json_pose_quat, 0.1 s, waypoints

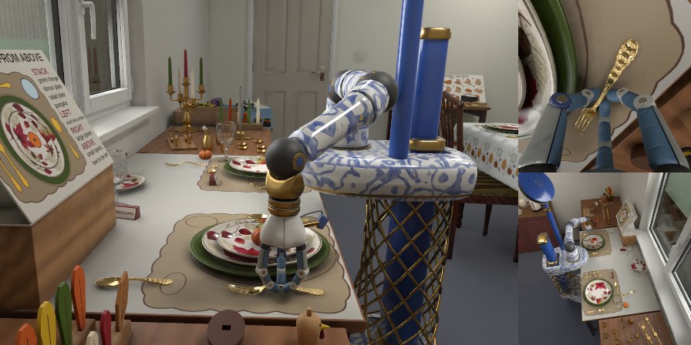R 271 566 20, 0 0 -100, 2 100 0, 11, tips 0 -16 146, 10 7 145, -10 6 145. Base. Camera 323 1382 457, -1 -97 -25, -100 0 2
{"arm": {"position": [0.271, 0.566, 0.020], "rotation": [0.000, -0.011, -1.000, -0.001], "gripper": 0.011, "thumb": [0.000, -0.016, 0.146], "index": [0.010, 0.007, 0.145], "middle": [-0.010, 0.006, 0.145]}, "base": [0.000, 0.000, 0.000]}

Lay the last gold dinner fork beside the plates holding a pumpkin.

{"arm": {"position": [0.270, 0.566, 0.034], "gripper": 0.027, "thumb": [0.000, -0.021, 0.147], "index": [0.019, 0.010, 0.146], "middle": [-0.018, 0.011, 0.146]}, "base": [0.000, 0.001, 0.000]}
